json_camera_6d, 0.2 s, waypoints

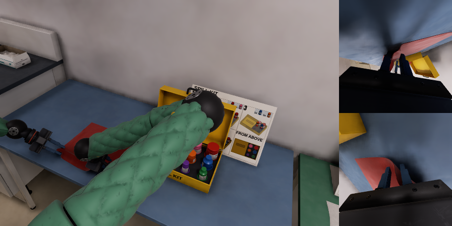R -289 232 1068, 14 44 89, -38 85 -36, 26. L -523 177 1112, 78 50 38, 38 -85 36, 23. Base. Camera 1634, 6 -79 -61
{"right": {"position": [-0.289, 0.232, 1.068], "rotation": [0.913, 0.289, -0.288, -0.383, 0.849, -0.363], "gripper": 0.026}, "left": {"position": [-0.523, 0.177, 1.112], "rotation": [-0.504, 0.133, 0.853, 0.379, -0.853, 0.357], "gripper": 0.023}, "base": [0.000, 0.000, 0.000]}

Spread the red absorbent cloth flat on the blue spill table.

{"right": {"position": [-0.289, 0.232, 1.068], "rotation": [0.913, 0.287, -0.289, -0.382, 0.849, -0.365], "gripper": 0.026}, "left": {"position": [-0.524, 0.181, 1.112], "rotation": [-0.508, 0.137, 0.851, 0.386, -0.846, 0.366], "gripper": 0.026}, "base": [0.000, 0.000, 0.000]}
